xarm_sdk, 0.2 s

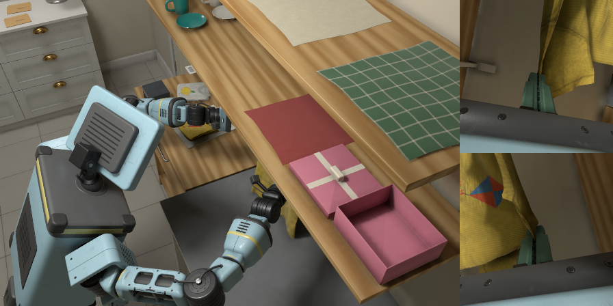R 748 -184 375, 81 58 -6, 8 -1 100, 3. L 747 146 340, 91 -42 -8, -9 -1 -100, 1. Base. Camera 171 -1018 1449, 27 65 -71, 91 -40 -2
right.set_servo_cartesian([747.9, -184.3, 375.5, 93.5, -2.9, 125.3])
right.set_gripper_position(20)
left.set_servo_cartesian([747.3, 146.1, 340.0, -94.4, -2.6, -114.4])
left.set_gripper_position(9)
base.move(0.0, 0.0, 0.0)

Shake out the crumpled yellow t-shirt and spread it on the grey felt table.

right.set_servo_cartesian([774.6, -185.8, 374.9, 93.5, -3.0, 125.3])
right.set_gripper_position(4)
left.set_servo_cartesian([772.6, 146.2, 339.5, -94.4, -2.6, -114.3])
left.set_gripper_position(0)
base.move(0.0, -0.1, 0.0)
